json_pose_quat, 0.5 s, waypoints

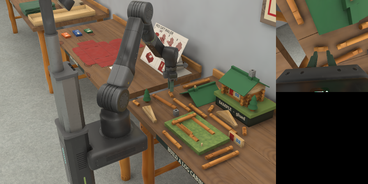R 522 218 55, 0 0 -100, -29 -96 0, 29. Base. Camera -432 -1228 1036, 39 77 -50, 88 -47 -4
{"arm": {"position": [0.522, 0.218, 0.055], "rotation": [0.001, 0.989, -0.146, 0.000], "gripper": 0.029}, "base": [0.000, 0.000, 0.000]}

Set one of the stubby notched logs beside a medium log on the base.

{"arm": {"position": [0.524, 0.221, 0.055], "rotation": [-0.001, 0.989, -0.145, 0.000]}}
